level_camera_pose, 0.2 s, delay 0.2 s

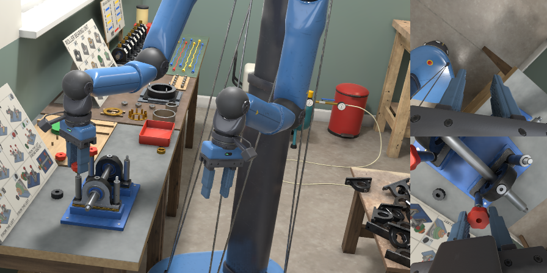R -273 686 1271, 0 100 1, 73 0 -68, 34. L 85 653 1132, -8 99 -11, -90 -12 -42, 40. Base. Camera 832, 4 41 91, 100 -9 0
R432671568500600501573500432034 L521663533492599489410488458040 B500500500

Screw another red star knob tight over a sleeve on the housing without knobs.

R432674568500600500573500432024
